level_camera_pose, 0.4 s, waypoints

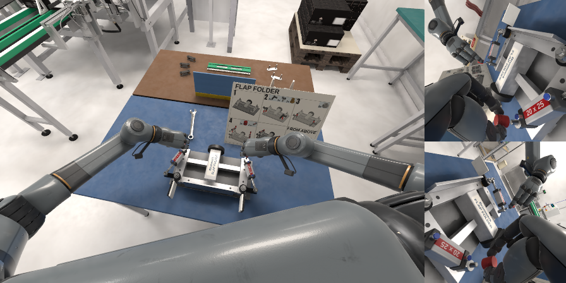R 148 622 332, -6 92 38, -99 -9 5, 5, tips 17 31 123, 25 60 125, 6 44 67, -13 42 59. L -125 627 380, 22 86 45, -96 11 25, 4, tips 16 -31 123, 25 -59 125, 6 -44 66, -13 -41 59. Base. Head -12 58. Camera 745, 0 85 53, 100 0 0
R537656333494592538401491505005t500500500i500500500m500500500r500500500 L469657345522586545404511525004t500500500i500500500m500500500r500500500 B500500500 E500500

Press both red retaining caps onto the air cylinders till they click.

R537658332491593536401488506000t501505499i500495498 L469658345526586544404516525000t501493498i499508498
